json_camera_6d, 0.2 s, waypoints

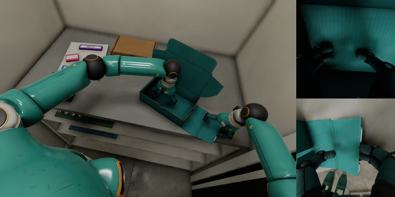R 298 131 712, -19 35 92, 76 64 -8, 51, tips 0 -31 129, 12 37 132, -12 38 132. L 73 8 793, -10 53 84, 80 55 -25, 51, tips 0 32 133, 12 -36 136, -12 -36 136. Base. Camera 667, 7 -55 -83
{"right": {"position": [0.298, 0.131, 0.712], "rotation": [0.614, -0.687, 0.389, 0.765, 0.639, -0.079], "gripper": 0.051, "thumb": [0.000, -0.031, 0.129], "index": [0.012, 0.037, 0.132], "middle": [-0.012, 0.038, 0.132]}, "left": {"position": [0.073, 0.008, 0.793], "rotation": [0.594, -0.650, 0.474, 0.799, 0.547, -0.251], "gripper": 0.051, "thumb": [0.000, 0.032, 0.133], "index": [0.012, -0.036, 0.136], "middle": [-0.012, -0.036, 0.136]}, "base": [0.000, 0.000, 0.000]}

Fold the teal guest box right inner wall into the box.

{"right": {"position": [0.263, 0.080, 0.670], "rotation": [0.611, -0.686, 0.395, 0.761, 0.647, -0.051], "gripper": 0.041, "thumb": [0.000, -0.031, 0.129], "index": [0.012, 0.026, 0.129], "middle": [-0.012, 0.029, 0.131]}, "left": {"position": [0.072, 0.018, 0.806], "rotation": [0.594, -0.644, 0.482, 0.798, 0.549, -0.248], "gripper": 0.058, "thumb": [0.000, 0.040, 0.136], "index": [0.012, -0.035, 0.137], "middle": [-0.012, -0.034, 0.137]}, "base": [0.000, 0.000, 0.001]}
